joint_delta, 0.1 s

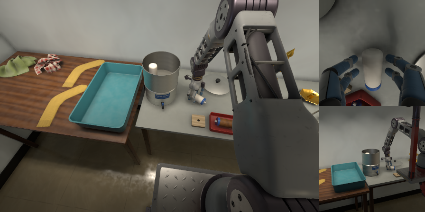R joints -6 66 84 -12 37 52, 824 33 32, -9 -14 -99, 81 -58 0, 64, tips 18 -40 147, 18 40 146, -18 41 147, -18 -41 147. Torso joints 509. Base. Camera 228 200 729, 57 8 -82, 13 -99 0

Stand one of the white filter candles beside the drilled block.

R500503496500500500498t500502500i500498501m500498500r500502500 B500500500
